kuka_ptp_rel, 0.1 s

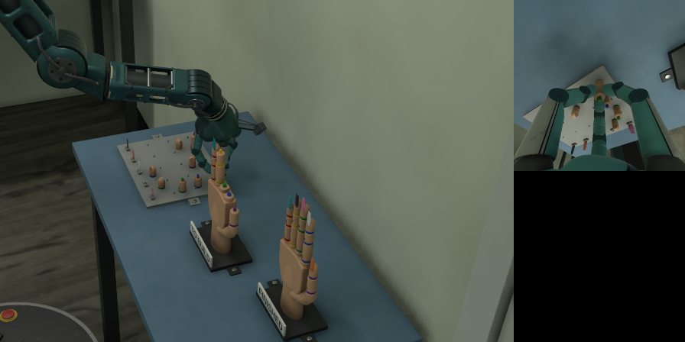R joints -27 23 57 31 -51 128, 482 253 54, 0 0 -100, -42 -91 0, 11, tips 0 -13 151, 12 7 152, -13 7 152. Torso joints 811. Base. Camera 905 -1133 1088, -19 79 -58, 96 27 5

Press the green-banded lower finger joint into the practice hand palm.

PTP_REL {A1 -0.01, A2 -0.56, A3 2.97, A4 -0.90, A5 -2.09, A6 1.50}
GRIP(13.2)
SET_thumb({thumb_x 0.0, thumb_y 1.0, thumb_z -1.0})
SET_middle({middle_x 1.0, middle_y -1.0, middle_z -1.0})
